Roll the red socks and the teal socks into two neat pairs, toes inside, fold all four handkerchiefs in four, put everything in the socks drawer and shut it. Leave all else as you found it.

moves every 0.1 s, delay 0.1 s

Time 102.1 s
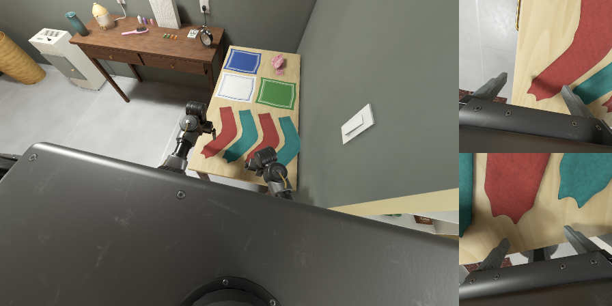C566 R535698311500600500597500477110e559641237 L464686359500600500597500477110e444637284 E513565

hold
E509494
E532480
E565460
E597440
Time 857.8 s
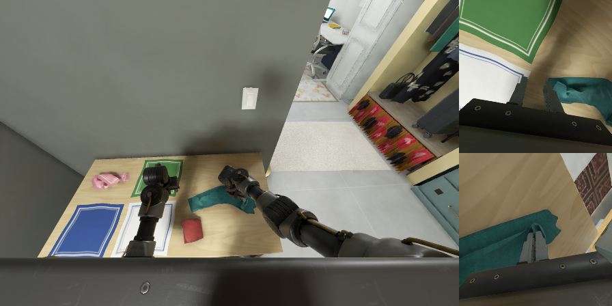C552 R519708328539589478577455455004e542629285 L426686331497599514598500522033e429645248 E500552

R494501503502500504500
R493499504504500507503
R494499503504500508500
R495498503504500507500
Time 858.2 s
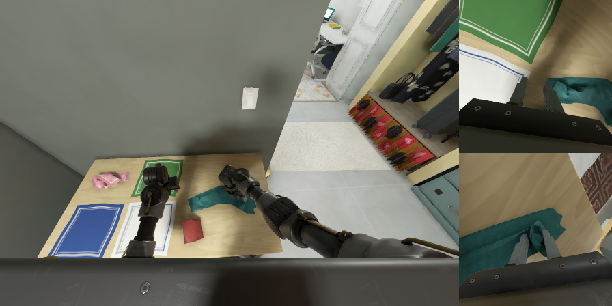C552 R516708329532593481580463454031e544631283 L426686331497599514598500522033e429645248 E500552

R496499503504500507500
R495497503505500508506
R495487502506500509500
R499476500507500511500
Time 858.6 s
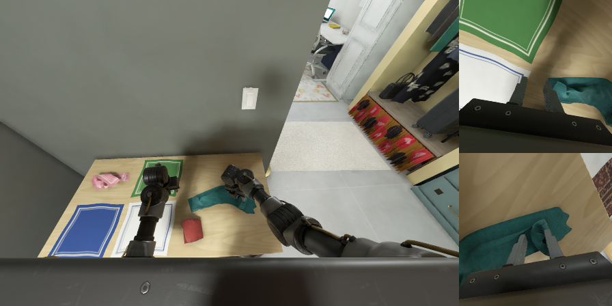C552 R514707330522597488584475452037e547635277 L426686331497599513598500522033e429645248 E500552

R516481493507500512500
R535492485507500512500
R546499481507500512500
R546501481506500512500
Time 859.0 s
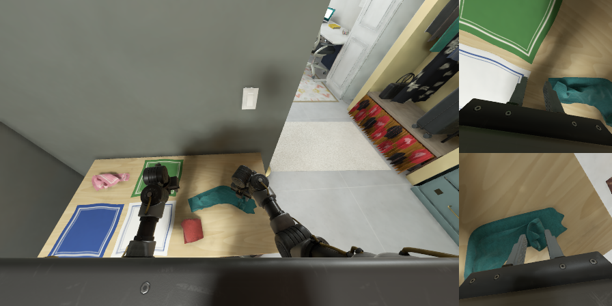C552 R523700327504600498587495450037e555643258 L426686331497599513598500522033e429645248 E500552

R531501487504500508500
R512501494
hold
hold
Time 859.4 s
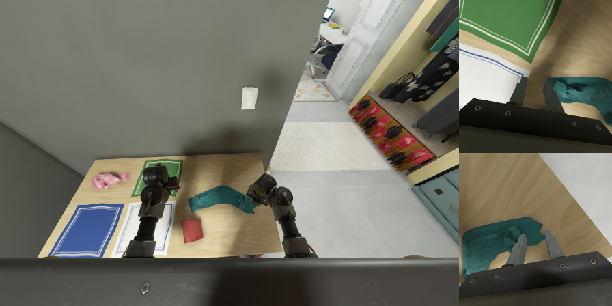C552 R533701322495600503587506450037e555645249 L426686331497599514598500522033e429645248 E500552

hold
R501509498500500499504
R501518497499500498506e516500508
R502522497499500498500e519500511
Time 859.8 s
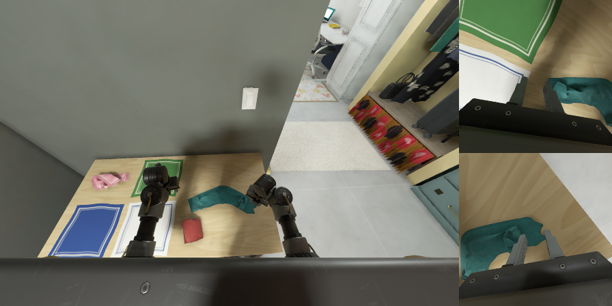C552 R533703322496600503587505450043e559645250 L426686331497599514598500522033e429645248 E500552

R502522498499500498500e517499509
R501519498e513499506
R500514499
R500508499
